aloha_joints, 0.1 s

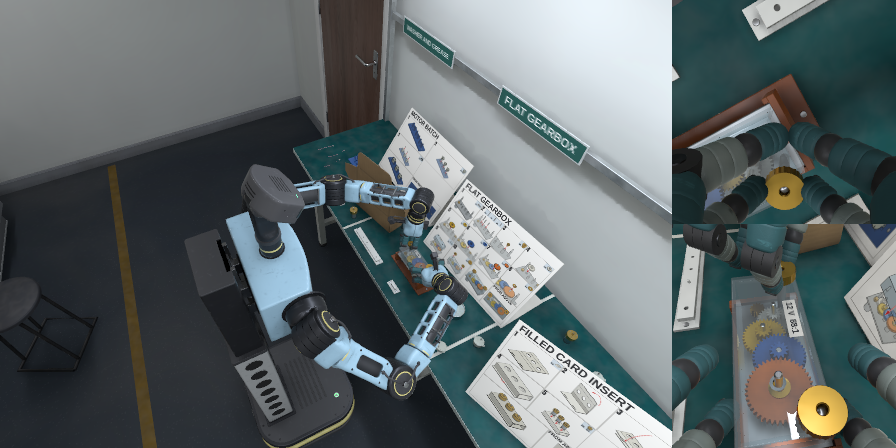R joints 35 30 -34 90 86 -69 36, 533 -52 87, 14 81 -58, 99 -17 0, 72, tips 18 -44 131, 19 44 131, -19 33 132, -19 -35 133. L joints 73 9 -68 62 69 -106 -70, 532 58 98, -12 6 -99, 49 87 -1, 0, tips 19 10 128, 19 -5 127, -19 -17 131, -19 18 131. Torso joints 661. Base. Camera -24 -658 1259, 24 60 -76, 91 -42 -4
[1.283, 0.157, -1.184, 1.090, 1.207, -1.850, -1.229, 0.00, 0.019, 0.010, 0.128, 0.019, -0.005, 0.127, -0.019, -0.017, 0.131, -0.019, 0.018, 0.131, 0.609, 0.529, -0.591, 1.566, 1.497, -1.198, 0.632, 0.64, 0.018, -0.044, 0.131, 0.019, 0.044, 0.131, -0.019, 0.033, 0.132, -0.019, -0.035, 0.133, 0.661, 0.000, 0.000, 0.000]

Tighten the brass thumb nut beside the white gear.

[1.322, 0.169, -1.262, 1.114, 1.192, -1.823, -1.833, 0.08, 0.019, 0.014, 0.129, 0.019, -0.010, 0.129, -0.019, -0.011, 0.129, -0.019, 0.011, 0.129, 0.609, 0.528, -0.592, 1.564, 1.497, -1.197, 0.631, 0.64, 0.018, -0.044, 0.131, 0.019, 0.044, 0.131, -0.019, 0.021, 0.131, -0.019, -0.022, 0.131, 0.661, 0.000, 0.000, 0.000]
